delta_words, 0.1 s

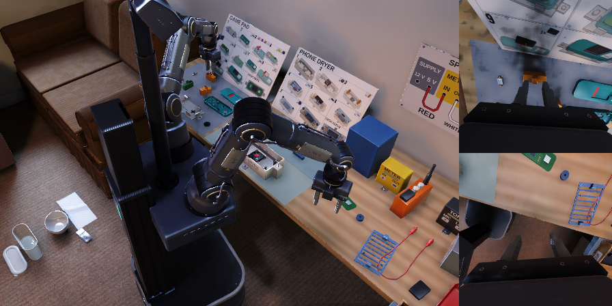R 311 1049 801, 0 100 0, 88 0 -47, 59. L -98 1163 1743, 0 100 0, 71 0 -70, 28. Base. Camera 2010, 0 71 70, 100 0 0

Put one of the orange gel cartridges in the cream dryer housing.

L down 15 away 3 tipaway 0
